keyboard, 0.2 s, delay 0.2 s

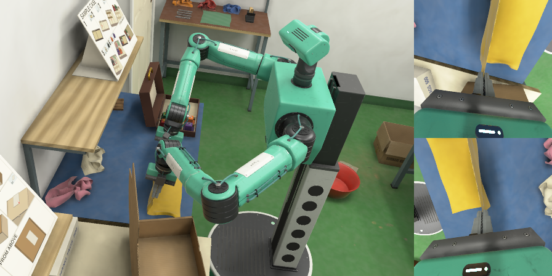R -46 1115 1302, -19 97 -15, -98 -18 5, 2. L -55 1116 1074, -18 97 -13, 98 18 -5, 2. Base. Camera 2007, 8 61 79, 99 -13 0

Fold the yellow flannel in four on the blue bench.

R> d14 f10 s1 j3 z2 L> d13 f10 s1 j3 z2
